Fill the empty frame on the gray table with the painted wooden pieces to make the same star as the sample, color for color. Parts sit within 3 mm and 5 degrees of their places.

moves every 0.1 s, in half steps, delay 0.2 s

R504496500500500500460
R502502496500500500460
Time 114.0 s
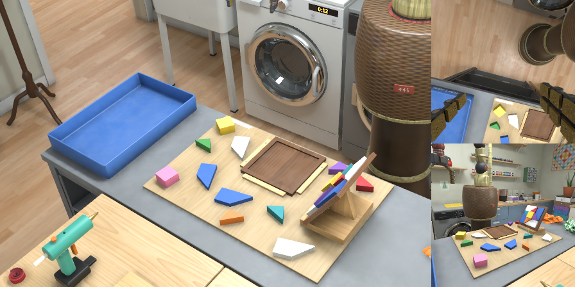C540 R509716670501600500593499464132e589580664

R501510488500500500460
R497524472
R493536455500498500460
R488548438500496502460
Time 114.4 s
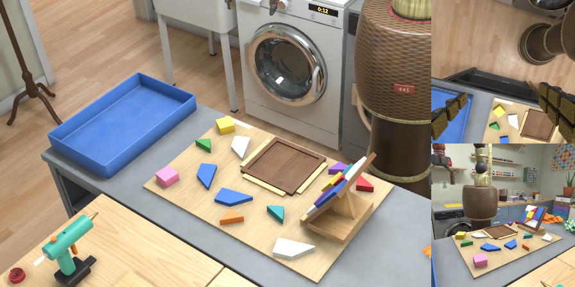C540 R509718668501600500593499464126e588580664

R487558428500498502460
R488564424498498502460
R488566422498496500467
R486566422
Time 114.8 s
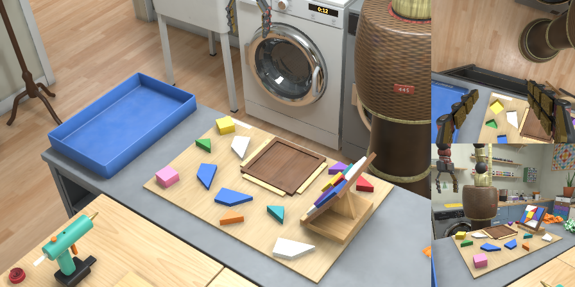C540 R506729655501600501594500466091e581585659

R486566422
R486566422498498502500
R486564420498496502500
R486566420
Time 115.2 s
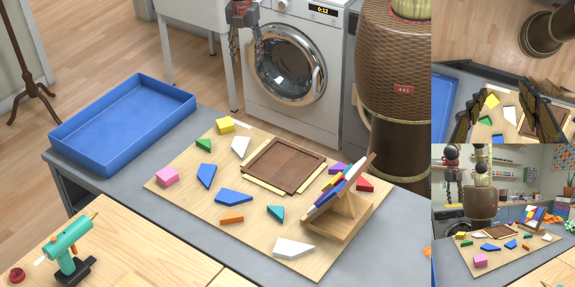C540 R502744639501600501594499467063e570594651

R486566422498498502500
R488566422498498502500
R486564422498496502500
R486566420
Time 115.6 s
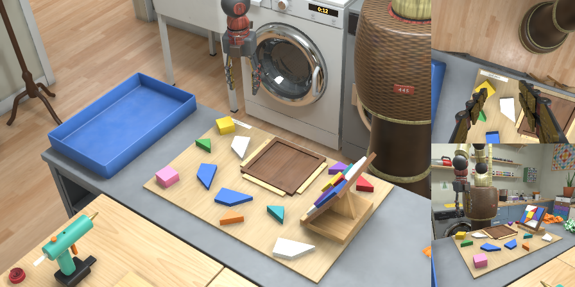C540 R499758622501600501595499469063e561605641

R486566422498498502500
R487560428498498502500
R488552436498498502500
R493538451498498502500
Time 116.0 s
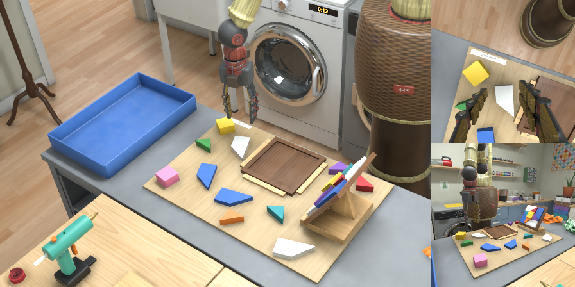C540 R495773606501600501596499471063e554617630

R495524469
R497508486
R500500496
hold
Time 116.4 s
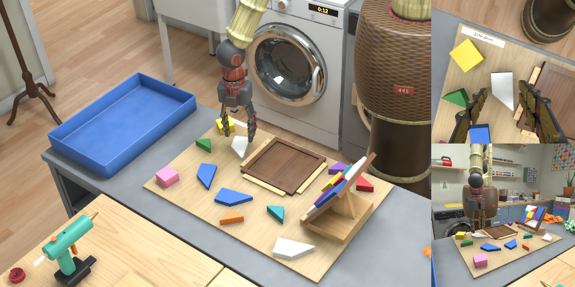C540 R493780597501600500596499472063e551626623

hold
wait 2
R504494502
R504492502
hold
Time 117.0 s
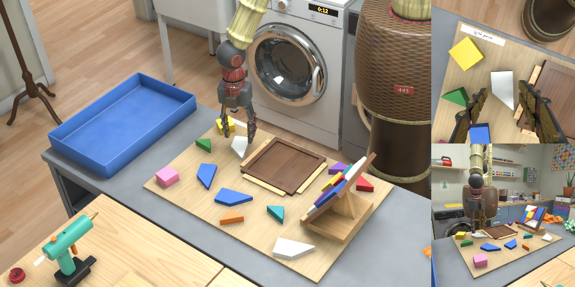C540 R493781596501600500596499472063e550627623

hold
hold
R502508502
R502518502
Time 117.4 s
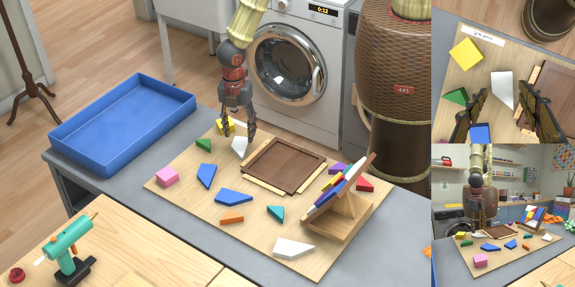C540 R493780596501600500596499472063e551627623

R502528502
R500526502
R504524502
R504514502
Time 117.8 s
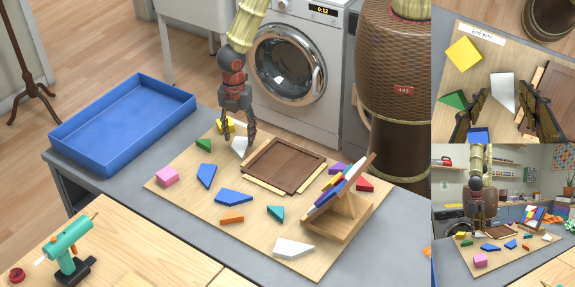C540 R493785597501600500596499472063e549629623

R504504500
hold
R502498500502500500481
R502498502
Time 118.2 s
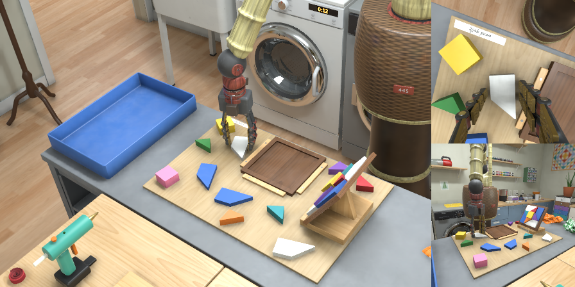C540 R493788597501600500596499472063e548632622

hold
hold
hold
hold
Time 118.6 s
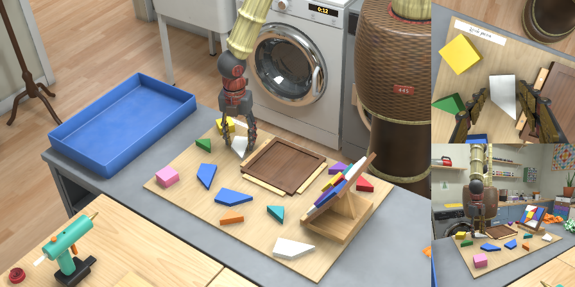C540 R493788597501600501596499472063e548633622

hold
hold
hold
R502496500500500502494
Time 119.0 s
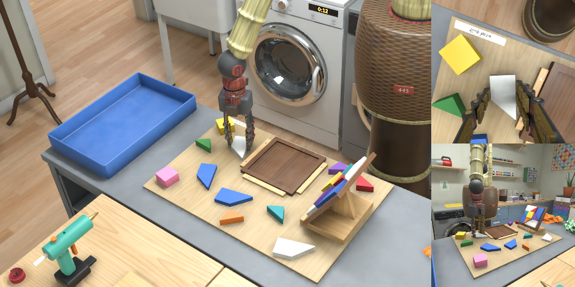C540 R493788597501600501596499472049e548633622

hold
hold
R504496502
hold
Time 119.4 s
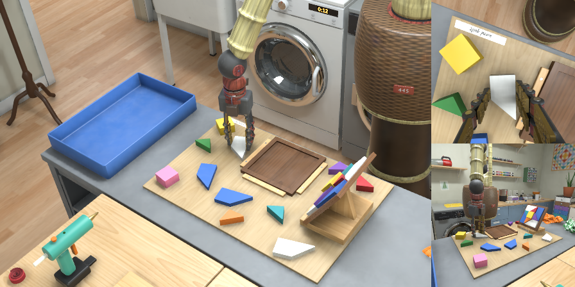C540 R493788597500600501596500472049e548633622

hold
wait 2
R502486500
R504474500
R507458495498508500500
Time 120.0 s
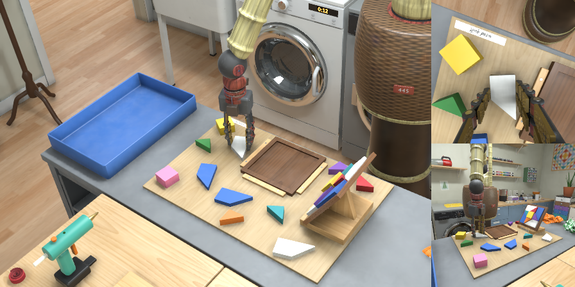C540 R493788597500600501596500472049e548633622

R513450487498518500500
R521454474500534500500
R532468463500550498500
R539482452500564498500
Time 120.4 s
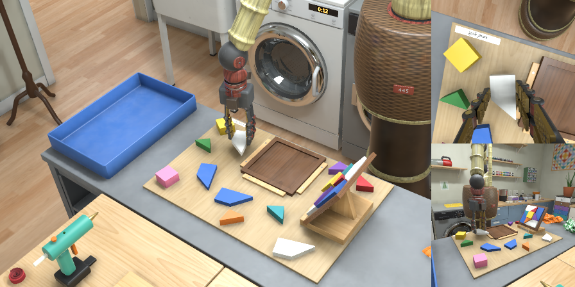C540 R495780595500600500593500464049e551627622

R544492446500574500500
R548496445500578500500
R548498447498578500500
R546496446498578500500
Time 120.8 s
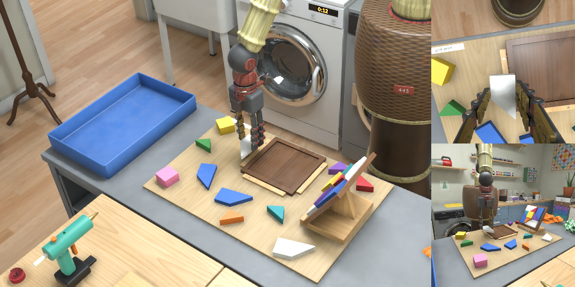C540 R502778585500600501567501425048e556624617

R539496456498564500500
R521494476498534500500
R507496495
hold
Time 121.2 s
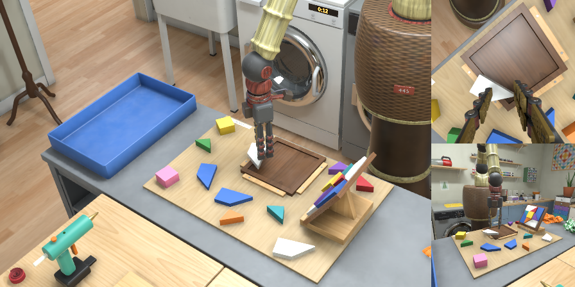C540 R510778574500600500524500403043e561623610

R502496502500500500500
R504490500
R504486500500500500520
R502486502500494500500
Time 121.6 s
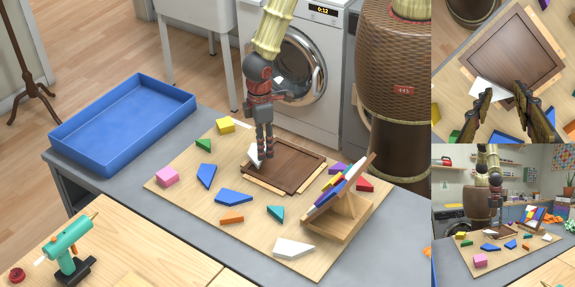C540 R510778574500600500522500403043e561623610

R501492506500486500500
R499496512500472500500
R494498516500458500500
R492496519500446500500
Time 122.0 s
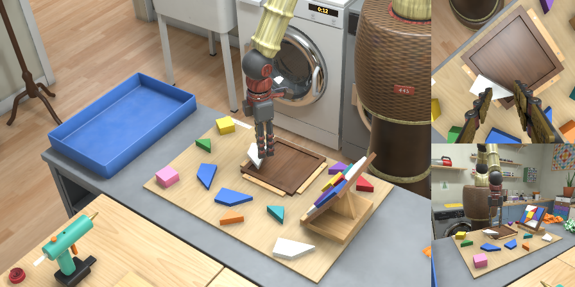C540 R510776575500600500529500404044e561622610

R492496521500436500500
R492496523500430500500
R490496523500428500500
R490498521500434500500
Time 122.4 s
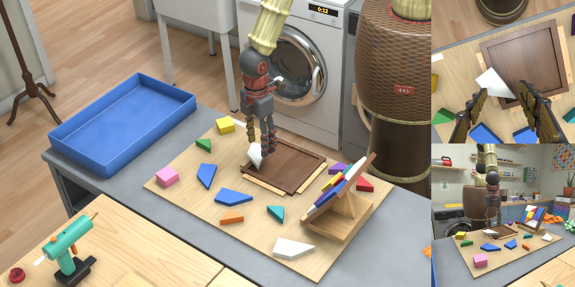C540 R508776579500600500565500424063e560622612

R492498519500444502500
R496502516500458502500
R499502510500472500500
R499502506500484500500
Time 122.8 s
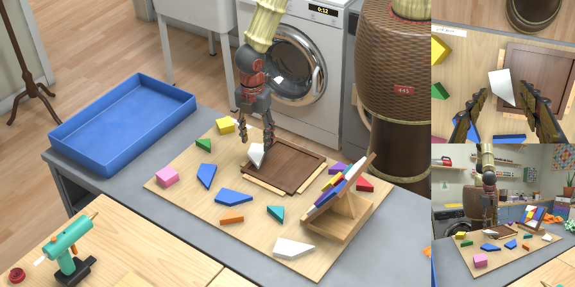C540 R506776583500600500591500459063e559622615

R500500502
hold
hold
R504506500
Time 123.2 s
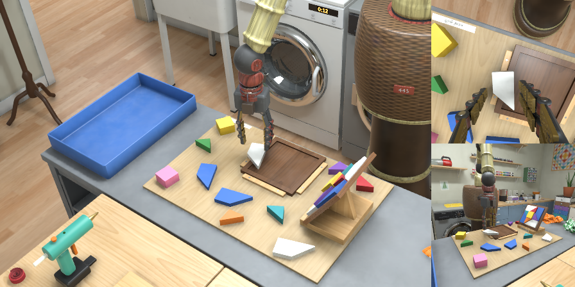C540 R505778583501600500595499468063e558622615

R504516500
R504526502502502500500
R500526500
R502524500
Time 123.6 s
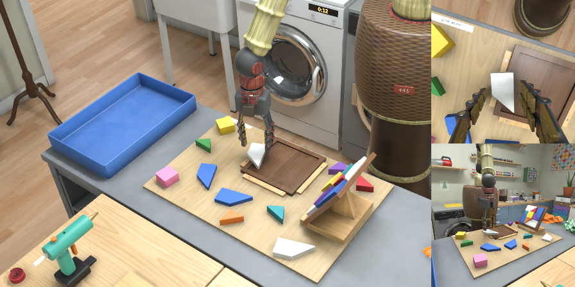C540 R506780583501600500595499468063e557624615

R504516500
hold
R504498502
hold
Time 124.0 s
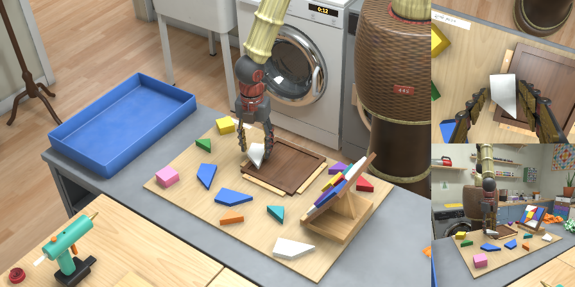C540 R505785583501600501594500467063e556628614

R502498502500500500481
hold
R502496500
hold
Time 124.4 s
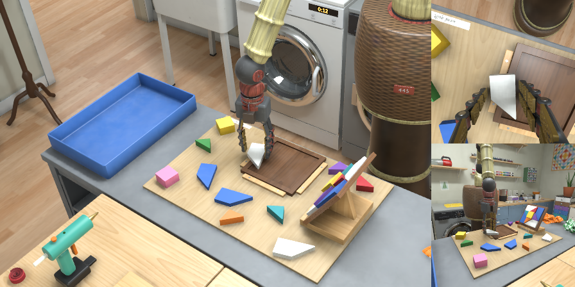C540 R506785583501600501594500467063e555628614

hold
hold
hold
hold
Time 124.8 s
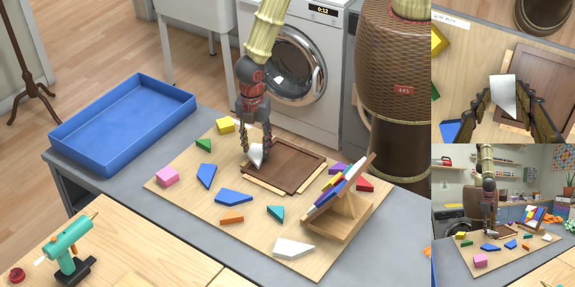C540 R505785583501600501594500467049e555628613

hold
R502496502498500500494
hold
hold
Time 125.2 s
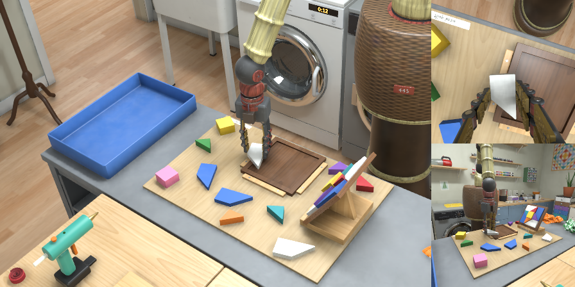C540 R506785583501600501594500467049e555628613

hold
hold
hold
hold
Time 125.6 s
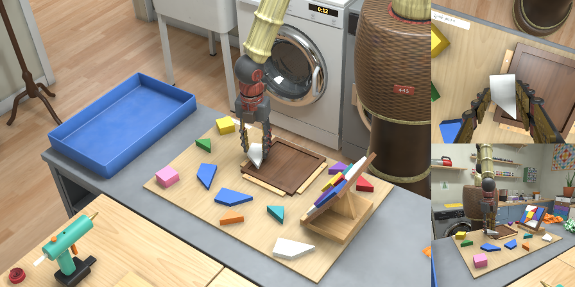C540 R505785583501600500594499467049e555628614

R504486500
R504474500
R506460497500508502500
R509456493502518500500
R514468483502534500500
R519486474500548500500
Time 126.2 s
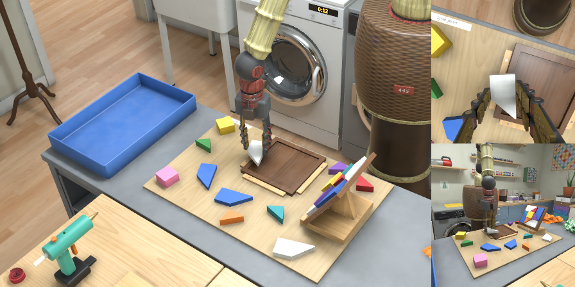C540 R506781583500600500594500465049e557625614

R525498468500562500500
R528498465498572500500
R530496463498576500500
R530496463498576500500
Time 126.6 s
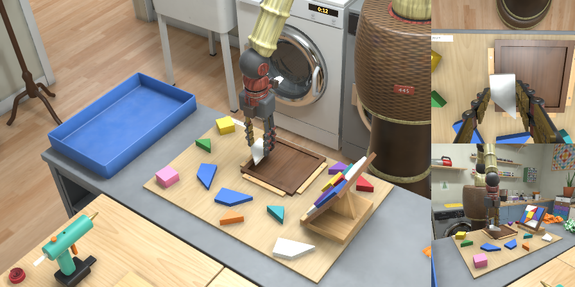C540 R509778578500600501578500437049e560623612

R530496463500576500500
R530496463500576500500
R530496463498576500500
R528496463498576500500
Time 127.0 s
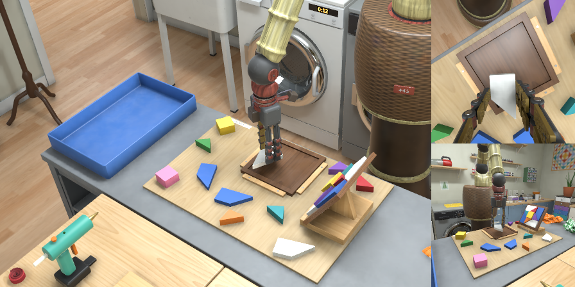C540 R515778570500600500534500406049e563623607

R530496463498578500500
R528498465500576500500
R525506468500568500500
R521514472498556500500
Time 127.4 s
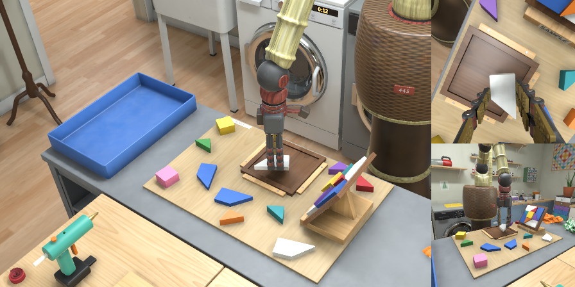C540 R520778562500600500480500402049e567623603

R518514480498540500500
R513508489498526500500
R506502497
R504498500500504500500
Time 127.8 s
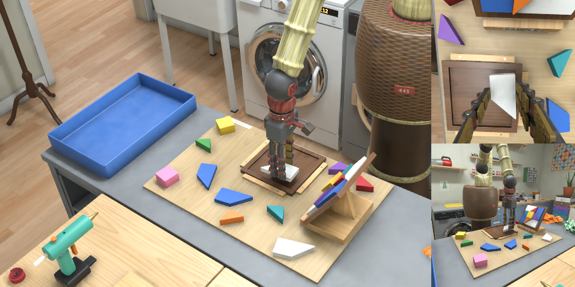C540 R524781556500600500443500418049e569625598

hold
hold
R500496504
R499496506500502500500
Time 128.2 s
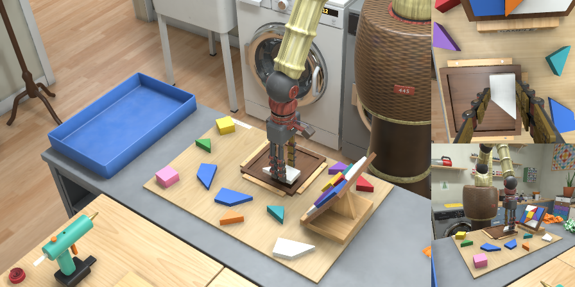C540 R525781556500600500438500421049e569626598

R499502506
R502508504
R502514502
R502516500
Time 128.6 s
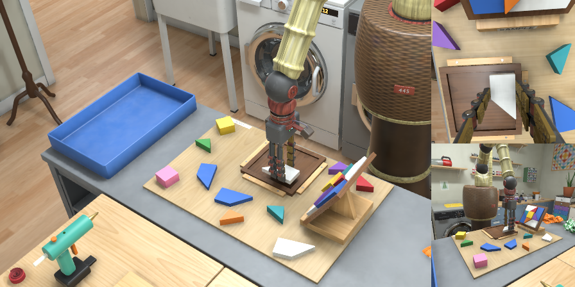C540 R524782556501600500437501422049e568626598

R502514498
R504508496
R504502496
R504502498
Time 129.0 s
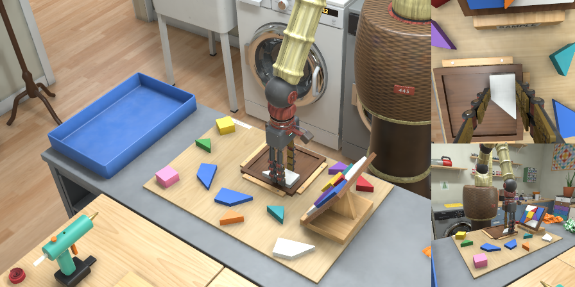C540 R524786556501600500437501422049e567629597

hold
R502498502
hold
hold
R502498502500500502510
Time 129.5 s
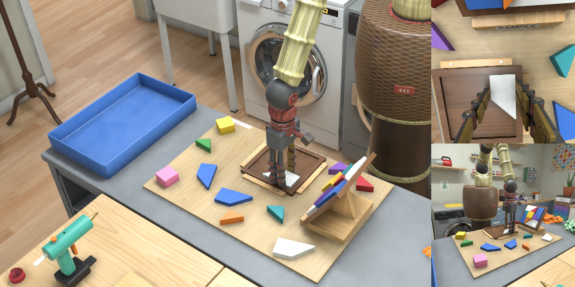C540 R524787555501600500437501422049e567630597

R502498502500500502507
hold
R502498500500500500500
hold
hold
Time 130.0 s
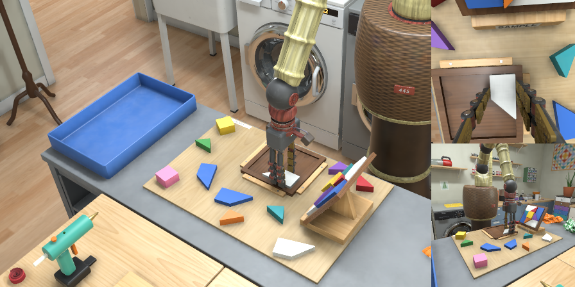C540 R524787556500600500437500422055e567630597

hold
hold
R504484502
R502472500500500500507
R499458490500498500500
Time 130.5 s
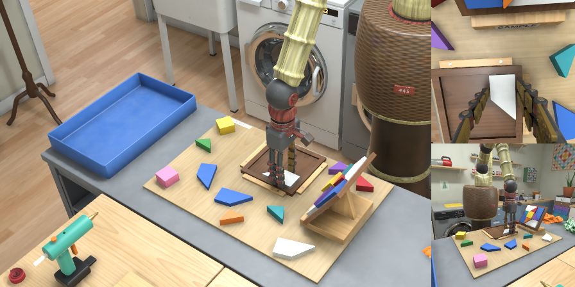C540 R524787555500600500438500422056e567630596

R498452478500496500500
R493454453500494500500
R491464435500490500500
R488480416500488500500
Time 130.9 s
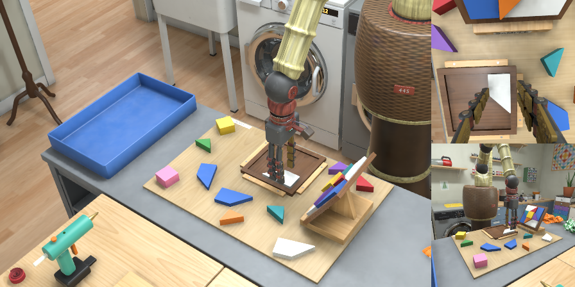C540 R524779552500600500439500421056e569626597

R490492404500486500500
R494496397500486500500
R498496397498486500500
R502494398498486502500
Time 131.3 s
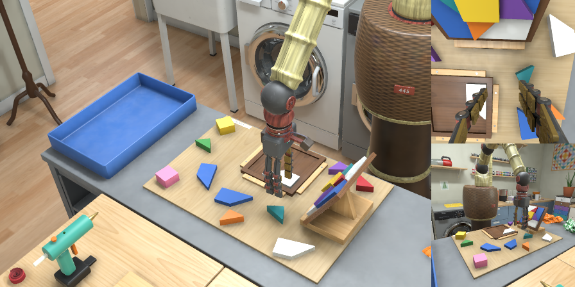C540 R521776534500600501446501416063e570630590

R506496400498484502500
R510500399498484502500
R512506401498486500500
R515512411498488500500
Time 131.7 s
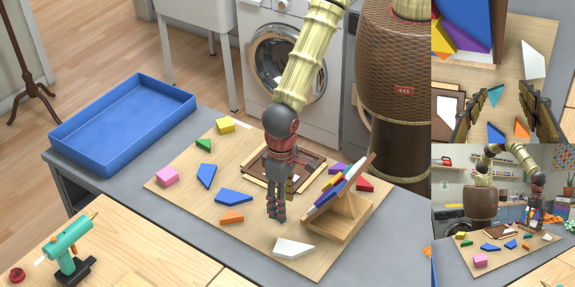C540 R521776512500600501456501410063e572641580

R515516427498490502500
R513514449498492502500
R509506469
R505500488498498500500
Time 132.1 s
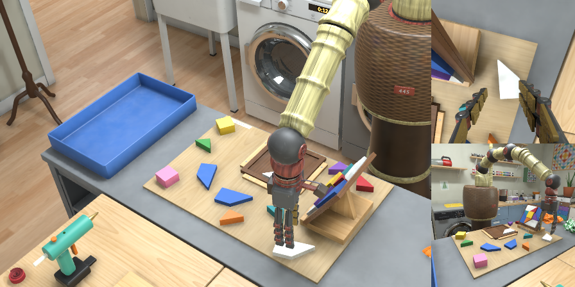C540 R523779495500600501463501407063e574656572

hold
hold
hold
hold
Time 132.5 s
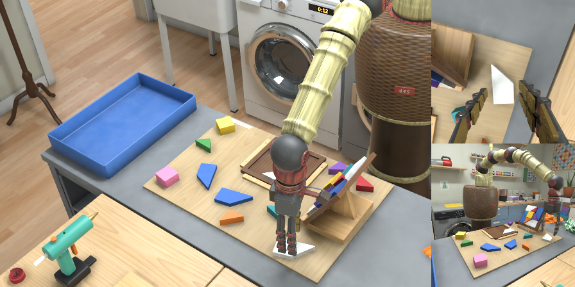C540 R524780492500600500465501406063e575661570

hold
R502508502
R500518504
R500528504
R500528502
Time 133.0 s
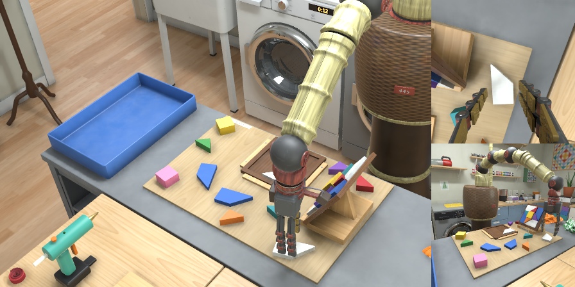C540 R524782492500600500465500406063e575661570

R504522502
R504514504
R504504502
hold
